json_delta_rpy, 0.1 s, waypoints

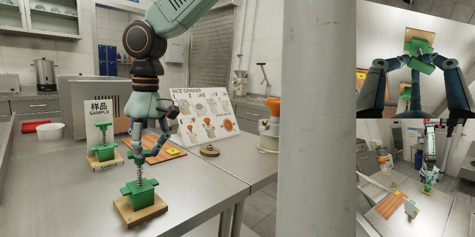R 276 243 159, 0 0 -100, 14 99 0, 26, tips 0 -20 146, 19 11 146, -18 10 146. Base. Camera -150 365 356, 87 -42 -24, -43 -90 4

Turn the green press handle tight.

{"arm": {"position": {"x": -8.4, "y": 4.7, "z": -1.1}, "rotation": {"roll": -0.2, "pitch": 0.1, "yaw": -41.6}, "grip": 0.08, "thumb": {"thumb_x": 0.0, "thumb_y": 8.7, "thumb_z": -2.9}, "index": {"index_x": -11.2, "index_y": -5.4, "index_z": -5.0}, "middle": {"middle_x": 11.1, "middle_y": -5.4, "middle_z": -4.9}}, "base": {"forward": -0.7, "left": -0.7, "turn_left": 0.0}}
